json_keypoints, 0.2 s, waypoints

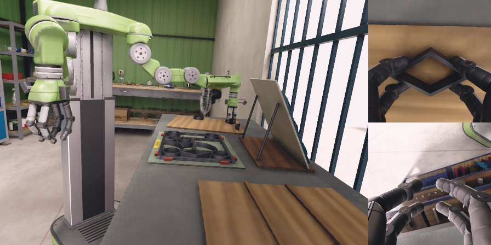R 522 -382 126, 0 0 -100, -47 88 0, 17, tips 18 -16 147, 18 17 147, -18 16 146, -18 -16 146. L 373 734 27, 0 0 -100, 59 -81 0, 52, tips 20 34 145, 18 -34 146, -18 -34 146, -18 35 146. Base. Camera 1175 -576 314, -67 71 -21, 72 69 7
{"right": {"points": [522.5, -382.2, 246.2, 530.7, -398.4, 126.2, 513.4, -365.7, 126.3], "thumb": [18.4, -16.4, 146.6], "index": [18.4, 16.6, 146.8], "middle": [-18.4, 16.5, 146.4], "ring": [-18.4, -16.4, 146.5]}, "left": {"points": [372.5, 733.5, 147.3, 393.9, 704.3, 27.2, 351.3, 763.0, 27.3], "thumb": [20.5, 34.4, 145.5], "index": [18.4, -34.1, 145.6], "middle": [-18.4, -34.1, 145.8], "ring": [-18.4, 35.1, 145.9]}, "base": [0.0, 0.0, 0.000]}

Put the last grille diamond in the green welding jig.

{"right": {"points": [522.2, -382.7, 246.2, 530.5, -398.7, 126.2, 513.2, -366.0, 126.3], "thumb": [18.4, -16.5, 146.6], "index": [18.4, 16.9, 147.1], "middle": [-18.4, 16.1, 146.6], "ring": [-18.4, -16.7, 146.5]}, "left": {"points": [372.2, 732.8, 149.5, 389.2, 709.8, 29.5, 355.4, 756.3, 29.5], "thumb": [18.6, 10.3, 138.5], "index": [18.4, 2.4, 132.7], "middle": [-18.4, 2.5, 132.9], "ring": [-18.4, -2.4, 132.9]}}
